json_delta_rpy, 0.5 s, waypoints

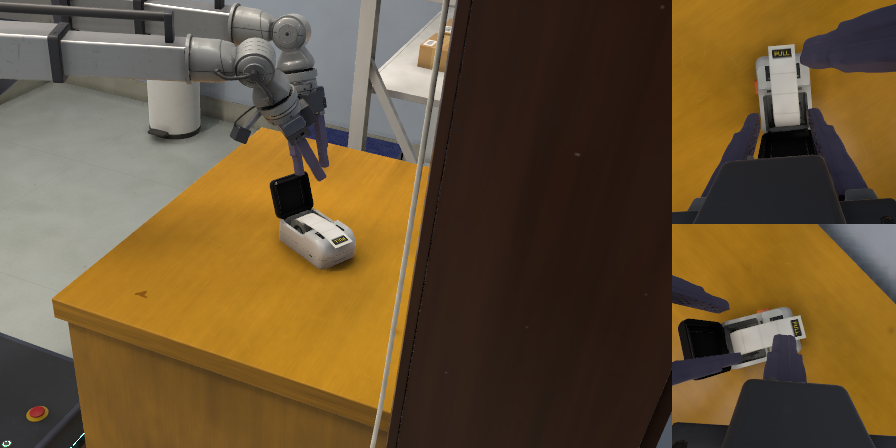R 792 208 187, 36 34 -87, 68 -73 0, 0. L 756 264 168, 28 -15 -95, -46 -89 0, 48. Camera 1198 -874 795, -27 81 -52, 93 36 7

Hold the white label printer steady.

{"done": true}
